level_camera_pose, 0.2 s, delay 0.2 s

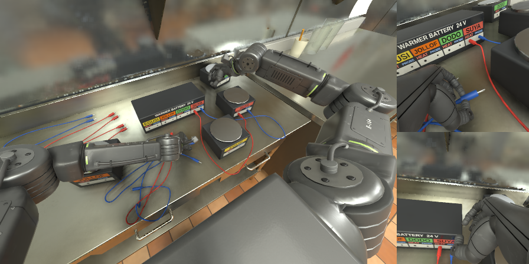R 49 343 540, -54 84 -8, -18 -3 98, 10, tips 15 24 90, 15 56 91, 6 37 63, -8 34 55, -18 33 50. L -39 523 345, 44 89 12, 36 -5 -93, 1, tips 15 -28 90, 16 -47 92, 6 -37 59, -8 -33 53, -18 -33 48. Base. Head -30 51. Camera 555, 0 78 62, 100 0 0
R512586385446584492482497598010t500500500i500500500m500500500r500500500l500500500 L490631336544589512536495407001t500500500i500500500m500500500r500500500l500500500 B500500500 E500500

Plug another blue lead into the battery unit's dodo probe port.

Ri500501500r500500499l500500501 L490628336544589512536495407000t500496498i500503499m500500497r500500498l500500497
